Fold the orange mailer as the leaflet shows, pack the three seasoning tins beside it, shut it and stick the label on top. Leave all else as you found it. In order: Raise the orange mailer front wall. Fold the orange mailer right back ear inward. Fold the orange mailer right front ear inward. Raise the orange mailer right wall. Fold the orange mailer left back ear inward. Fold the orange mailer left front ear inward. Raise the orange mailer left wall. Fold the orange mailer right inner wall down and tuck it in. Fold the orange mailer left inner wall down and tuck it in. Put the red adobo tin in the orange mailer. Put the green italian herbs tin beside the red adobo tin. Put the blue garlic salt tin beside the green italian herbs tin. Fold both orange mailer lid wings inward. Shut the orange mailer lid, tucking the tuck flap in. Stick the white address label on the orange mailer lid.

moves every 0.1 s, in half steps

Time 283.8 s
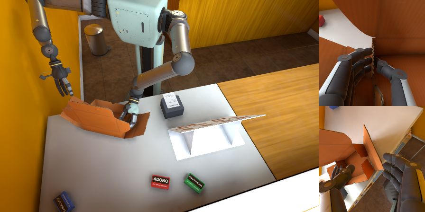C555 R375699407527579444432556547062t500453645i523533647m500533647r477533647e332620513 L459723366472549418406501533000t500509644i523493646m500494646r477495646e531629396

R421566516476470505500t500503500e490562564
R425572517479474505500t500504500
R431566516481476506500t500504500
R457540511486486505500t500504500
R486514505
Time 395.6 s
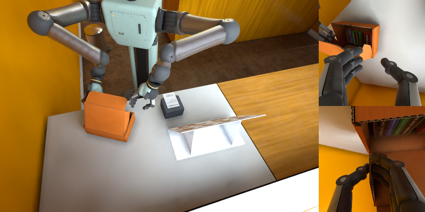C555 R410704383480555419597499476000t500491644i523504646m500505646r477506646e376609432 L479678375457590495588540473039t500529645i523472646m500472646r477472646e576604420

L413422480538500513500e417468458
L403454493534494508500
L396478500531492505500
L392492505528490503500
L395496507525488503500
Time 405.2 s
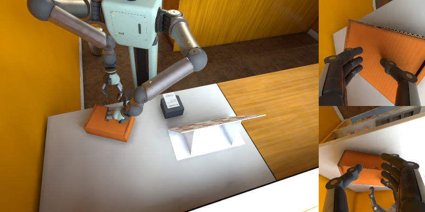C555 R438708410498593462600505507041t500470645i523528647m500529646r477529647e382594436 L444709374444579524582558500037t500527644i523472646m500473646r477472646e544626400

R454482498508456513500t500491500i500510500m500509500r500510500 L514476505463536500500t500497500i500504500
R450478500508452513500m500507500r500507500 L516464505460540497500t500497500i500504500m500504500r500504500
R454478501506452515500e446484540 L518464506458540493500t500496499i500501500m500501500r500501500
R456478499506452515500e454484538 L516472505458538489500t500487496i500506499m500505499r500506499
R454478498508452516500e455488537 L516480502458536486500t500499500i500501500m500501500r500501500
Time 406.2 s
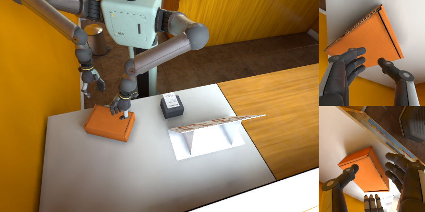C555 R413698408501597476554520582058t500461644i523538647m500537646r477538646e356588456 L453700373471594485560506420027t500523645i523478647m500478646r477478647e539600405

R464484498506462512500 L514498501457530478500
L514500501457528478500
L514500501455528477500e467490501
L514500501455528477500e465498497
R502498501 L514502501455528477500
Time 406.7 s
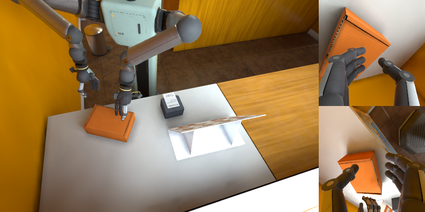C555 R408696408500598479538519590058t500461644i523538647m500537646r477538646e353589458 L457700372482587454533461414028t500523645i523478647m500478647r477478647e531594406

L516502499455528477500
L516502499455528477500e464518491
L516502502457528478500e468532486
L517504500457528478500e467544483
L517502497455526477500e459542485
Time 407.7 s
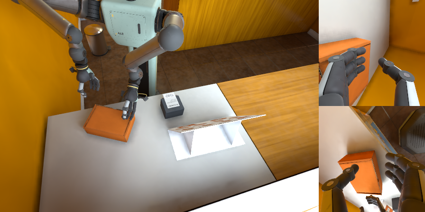C555 R408696408500598479538519590058t500461644i523538647m500537646r477538646e353589459 L462701371479555419486416447028t500523645i523478647m500478647r477478647e516602403

hold
hold
R503500502
hold
R503498502
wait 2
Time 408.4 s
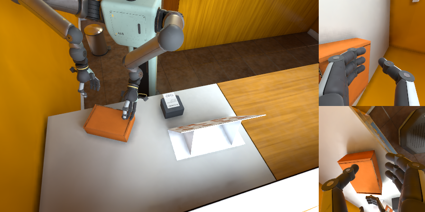C555 R408696408500598479538519590058t500461644i523538647m500537646r477538646e354589458 L462701371479555419487416447028t500523645i523478647m500478647r477478647e516602403

hold
B495499507
B487496521
B478493535
B469490548
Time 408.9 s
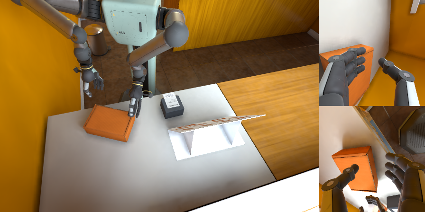C555 R415696410502598479531519593058t500461644i523538647m500537646r477538646e356589457 L473701377485555418491416446028t500523645i523478647m500478647r477478647e521602411

B462487558
R502498504 B458485567
B455484572
B455484572
B455484572
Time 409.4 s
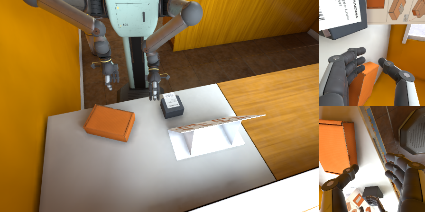C555 R439696424507598480506519598058t500461644i523538647m500537646r477538646e370589454 L503701407507555417505416446028t500523645i523478647m500478647r477478647e541602450

B459486566
B464488557
B471490547
B479493534
B488496520
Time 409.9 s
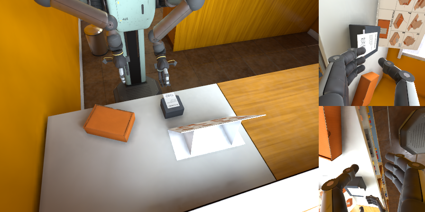C555 R453696437510598482489520597058t500461644i523538647m500537646r477538646e381589454 L519701432522555419514416447028t500523645i523478647m500478647r477478647e549602484

hold
hold
hold
hold
hold
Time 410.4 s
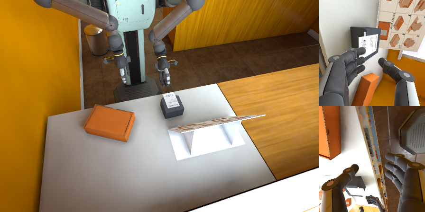C555 R454696437511598482488519597058t500461644i523538647m500537646r477538646e381589454 L519701432522555419515416447028t500523645i523478647m500478647r477478647e550602486

hold
hold
hold
hold
hold
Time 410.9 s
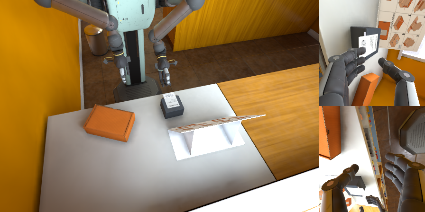C555 R454696437511598482488519597058t500461644i523538647m500537646r477538646e381589454 L519701432522555419515416447028t500523645i523478647m500478647r477478647e549602486

L504528501491500498500
L507556498484500495500
L506560495482500494500
L504546495486500495500
L504530495490500497500
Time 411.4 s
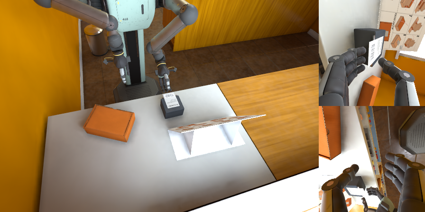C555 R454696437511598482488519597058t500461644i523538647m500537646r477538646e381589454 L521713430524544413512410457028t500523645i523478647m500478647r477478647e543618479

L506518492
L506512485
L507506480e508484503
L502502487e511488506
Le502492501
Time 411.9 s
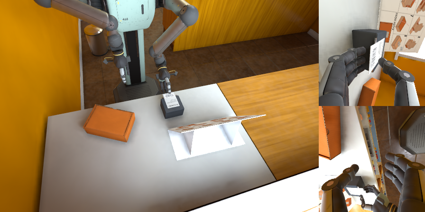C555 R454696437511598482488519597058t500461644i523538647m500537646r477538646e381589454 L522716425524542413511409459028t500523645i523478647m500478647r477478647e544619480

hold
L499496504
hold
hold
Lt500490500i500509500m500509500r500509500
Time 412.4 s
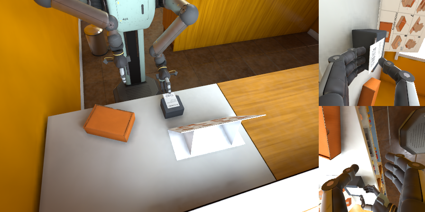C555 R454696437511598482488519597058t500461644i523538647m500537646r477538646e381589454 L522716425524543413511410459027t500523645i523478647m500478647r477478647e544618480

Lt500475492m500517494
Lt500475492m500517494
Lt500478491m500517493
Lt500482491m500516492
Lt500478488
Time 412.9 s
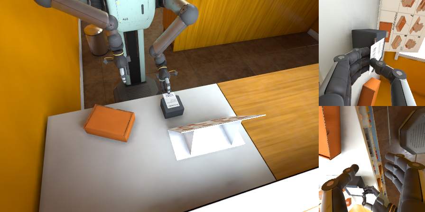C555 R454696437511598482488519597058t500461644i523538647m500537646r477538646e381589454 L522716425524542413511409459000t500503640i523487647m500490644r477487647e544618480

Lm500517491
Lt500481489m500518490
Lt500484490m500520489
hold
Lt500485490
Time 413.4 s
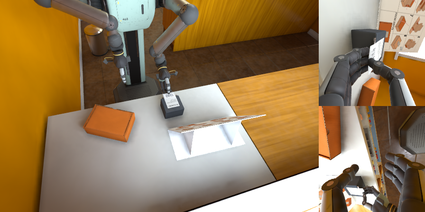C555 R454696437511598482488519597058t500461644i523538647m500537646r477538646e381589454 L522715425524542413511409459000t500499640i523487647m500488644r477487647e544618480

L498502506500500500500
hold
hold
R477498468499506502500 L499486512e521500508
R450496433496510502500e455532497 L497470518504500501500e543500517
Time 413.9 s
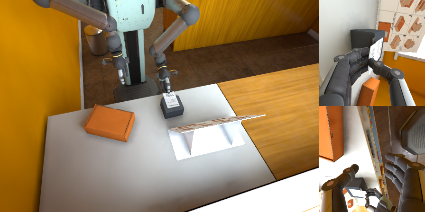C555 R450696432509598481491520598058t500461644i523538647m500538646r477538646e380589454 L522714426524543413511409459000t500499640i523487647m500487644r477487647e546619480

R439496420496512502500e450538498 L495454521506500502500
R439496420496512502500e457538498 L493444520506500502500
R439496420495512504500e464536498 L489444514506500502500
R439496420495514504500 L488448509507500500500
R444496421495514504500 L478458499506502502500
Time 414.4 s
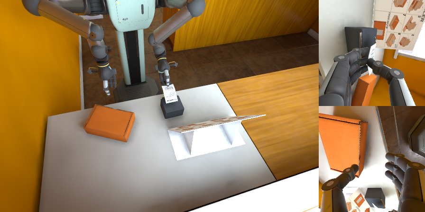C555 R434695410505597477502523597058t500461644i523538647m500538646r477538646e368598454 L520700429523549416512413453000t500498639i523487647m500487644r477487647e552610485

R442496420495514504500 L467468488503506502500
R442498420495512504500 L447480474502510501500
R442496420495512504500e493526492 L429486462503512500500
R442496420495512504500 L414488454503514500500
R441498422495514504500 L408488449500514500500e459498485
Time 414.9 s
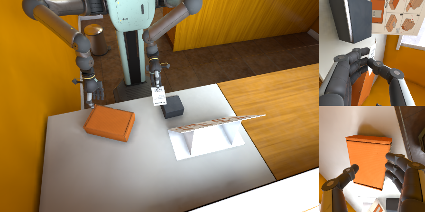C555 R417695387499596473512527596058t500461644i523538647m500538646r477538646e365603453 L502696419514551415508414450000t500498639i523487647m500487644r477487647e547606484

R443496423495512504500 L408490449500516500500e456498485
R445494422495512504500 L408490452502516501500e455500487
R444494421495512504500e523524479 L408490452502516501500e454502488
R449496428495512504500e525528479 L407490454502516501500e452504487
R466498455 L403492456500518503500e450506488
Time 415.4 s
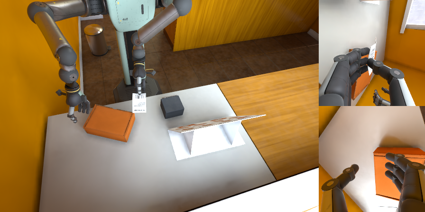C555 R402695366493595471522530593058t500461644i523538647m500538646r477538646e370608450 L476694404502552415501414448000t500498639i523487647m500487644r477487647e533606480

R490496487 L407494458500518500500
L405496460500518500500
L403496463502518501500
L403498463502518501500e455538487
L403498463500518500500e465554487
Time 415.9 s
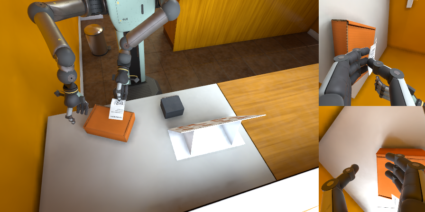C555 R402695365493595470522531593058t500461644i523538647m500538646r477538646e370608449 L448694393488553416492415448000t500498639i523487647m500487644r477487647e519611477

L406500463500516500500e458558489
L411500466500516503500e459556492
L444498481e474540495
L485498496500504500500e492520497
L503498502
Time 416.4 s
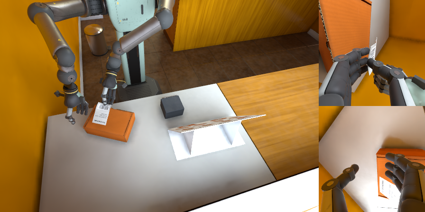C555 R402695365493595470522531593058t500461644i523538647m500538646r477538646e370608449 L433694387480553418487415448000t500498639i523487647m500487644r477487647e511622475

hold
hold
hold
hold
L503498502
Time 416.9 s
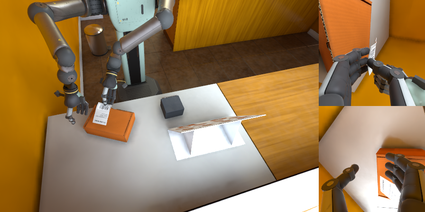C555 R402695365493595470522531593058t500461644i523538647m500538646r477538646e370608449 L433694387480553418487415448000t500498639i523487647m500487644r477487647e512622475

L505498504
hold
hold
hold
L501518498e501528498
R506500502 L501538496e499548494
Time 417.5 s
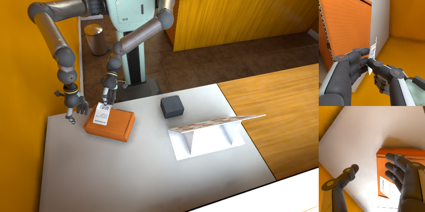C555 R402695365493595470522531593058t500461644i523538647m500538646r477538646e370608449 L433695386480553418487415448000t500498639i523487647m500487644r477487647e512624474

R529508491 L504542495
R554514480 L504536498
R565518476 L503530502
R567518477 L502526504e499532502
R563520479 L499514504
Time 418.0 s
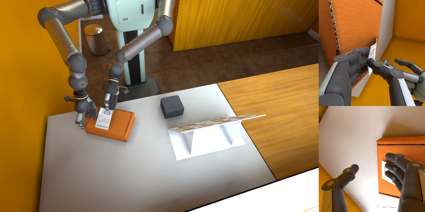C555 R415699360493595470522531593058t500461644i523538647m500538646r477538646e383611444 L433706385480553418487415448000t500498639i523487647m500487644r477487647e512632474

R559522481
R546528489
R532534497
R520536500
R512534501
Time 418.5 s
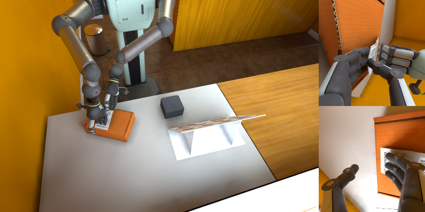C555 R426708357493595470522531593058t500461644i523538647m500538646r477538646e395617441 L433706386480553418487415448000t500498639i523487647m500487644r477487647e512633474

R506530505
R504522505
R502520504
R502518501500500500500m500503501
Ri500504501m500504501r500504501
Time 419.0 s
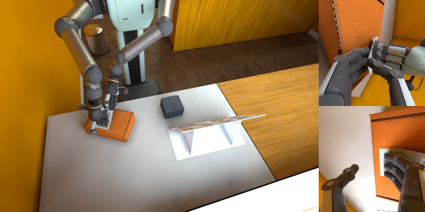C555 R426711357493595471522530593056t500461644i523535645m500535646r477535646e397620440 L433706386480553418487415449000t500498639i523487647m500487644r477487647e512634474

Ri500505502
Ri500506502m500506502r500505502 Lt500508504i500490500m500500498r500490500
Lt500521505m500492499
Ri500507502m500507502r500506502 Lt500521505m500492498r500492500
R500518503i500507502 Lt500521504m500492498
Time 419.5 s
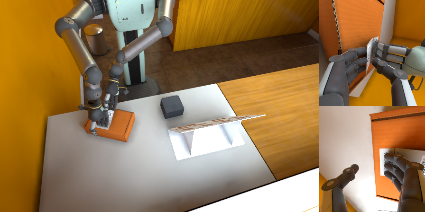C555 R426711357493595471522530593056t500461644i523536646m500536646r477536646e397620440 L433706386480553418488415449013t500512643i523478647m500481644r477478647e512634474

Rm500507501r500506501 Lt500521502m500492498
Ri500508501m500507501r500507501 Lt500517501m500491499
Rm500508501 Lt500511500m500493500
Lm500498502
Ri500509501m500508501r500507501 Lm500505503
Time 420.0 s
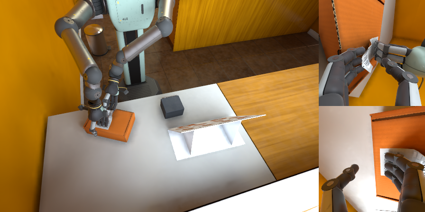C555 R426711357493595471522530593057t500461644i523536646m500536646r477537647e397620440 L433706386480553417488415449044t500532645i523477647m500471644r477477647e512634474

Rm500509501 Lm500508503
Rr500508501 Lm500509502
Ri500510501 Lm500511499
Rm500509501r500508501 Lm500510497
Rm500510501r500508501 Lm500503497
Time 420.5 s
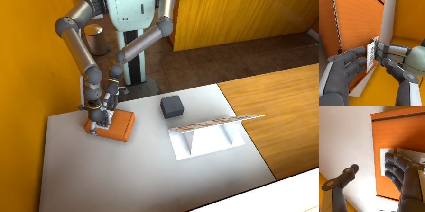C555 R426710357493595471522530593058t500461644i523537646m500537646r477537647e397620440 L433706386480553418487415449031t500533645i523477647m500484645r477477647e512634474

Lm500494498
Ri500510501r500508501 Lm500492498
L503500500m500492498
Ri500511502m500510501r500509501 Lm500490499
Lm500490501
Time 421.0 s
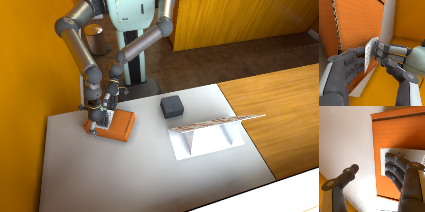C555 R426710356493595471522530593058t500461644i523537646m500537646r477538647e397620440 L433706386480553418488415448040t500533645i523477647m500475642r477477647e512634474

Rm500510501 Lm500494503
Lm500502503
R500522500i500511501 L504496508m500508503
R497522490 L508496526m500509502
R497522488 L512496541m500511500
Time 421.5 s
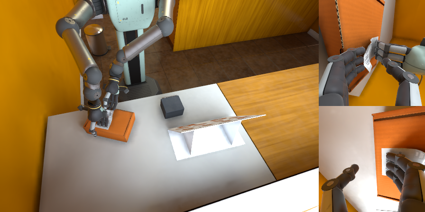C555 R426710356493596471522529593063t500461644i523541647m500542647r477542647e399620440 L434706388480553417488415449040t500533645i523477647m500475648r477477647e514633474

R497524490r500504500 L513498547m500512496
Ri500503501m500502501r500500501 L515494541m500503497
Ri500502501m500500501r500499501 L515496526502498501500m500496500
R499524504i500501501m500499501r500498501 L526492515506498502500m500493502
R502524514i500500501m500498500r500497500 L545486506510496503500
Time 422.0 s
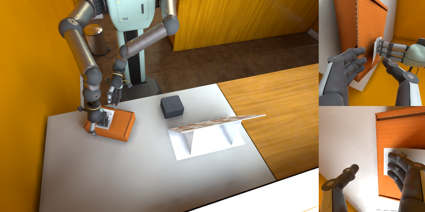C555 R426710355493596472522529593063t500461644i523542647m500543647r477543647e400621440 L439704397480554418489416447035t500533645i523477647m500480646r477477647e521631474

R505522524i500500501m500499500r500497500 L566480499514494505500
R507520530m500501500r500499500 L580472497516492505500
R507518535m500503501 L590468497518490506500m500499500
R507516538i500509501m500506501 L591468498520490507500e567472517
R506516539i500511501r500506501 L594466497520490507500e565470520
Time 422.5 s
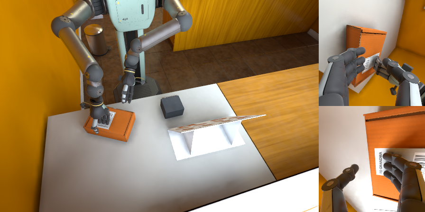C555 R428711361493595470522530593055t500461645i523532646m500534646r477534646e393618441 L460698396483565426497425434038t500533645i523477647m500477646r477477647e539625477

R507516538i500513501m500508501r500507501 L591466498520490507500e562474524
R505516536i500514501m500509501r500508501 L594468497520490507500
R507516538i500515501m500511502r500509501 L592470496520492507500
R506518539i500516501r500510501 L574476498516494505500
R506518539i500517500m500512501r500510501 L537486500
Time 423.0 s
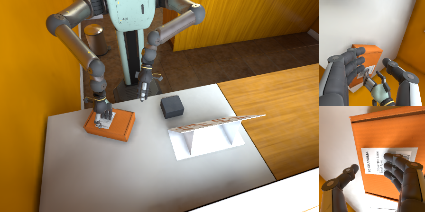C555 R430711369493595470522531592056t500461645i523535646m500535646r477536646e387617442 L484690395484576437507437423038t500533645i523477647m500477646r477477647e555619484

R504518538m500512501r500510501e492500501 L510496500503498500500
R504518538i500515501m500512501
R505518536i500514501m500512501r500509501
R505518536m500512501r500509501
R504504535m500512501
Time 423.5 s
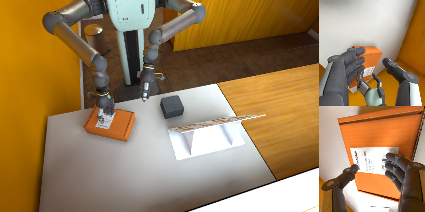C555 R432711377493595470522531593058t500461645i523539646m500537647r477538647e384615443 L485690395485577438508438422038t500533645i523477647m500477646r477477647e555619484

R500476527i500513501
R492450521494502501500i500509501 L500498503
R480434527490504500500i500495500m500497499r500497499
R465432541487504500500i500489499m500492499r500494499
R449432552482506501500i500489499m500491499r500494499e433466537
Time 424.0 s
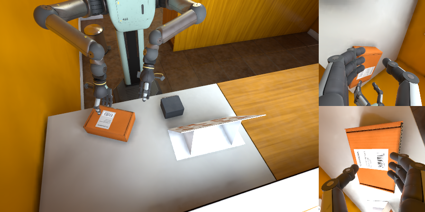C555 R428699384492593465524536590065t500461644i523545647m500544647r477542647e375609447 L485690395485577438508438422038t500533645i523477647m500477646r477477647e555619484

R440432558479508502500r500496500
R439432559479510502500i500497500e433468547
R453444547483508503500e455466541
R477472525e486478519
hold
